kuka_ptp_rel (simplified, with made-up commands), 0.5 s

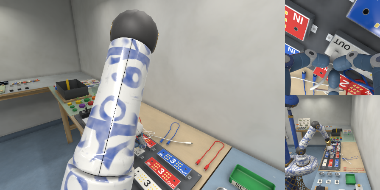R joints -26 31 27 118 -48 43 0, 385 260 61, 24 -17 -96, 6 99 -16, 12, tips 0 -14 133, 9 5 128, -15 11 132. Torso joints 571. Base. Camera 46 -135 538, 62 69 -37, 75 -66 1

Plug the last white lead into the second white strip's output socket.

PTP_REL {A1 14.20, A2 2.83, A3 8.38, A4 -4.04, A5 14.74, A6 0.69, A7 -19.63}
GRIP(9.8)
SET_thumb({thumb_x 0.0, thumb_y 7.2, thumb_z 0.1})
SET_index({index_x -1.8, index_y -0.6, index_z 4.0})
SET_middle({middle_x 3.9, middle_y -4.5, middle_z 0.5})
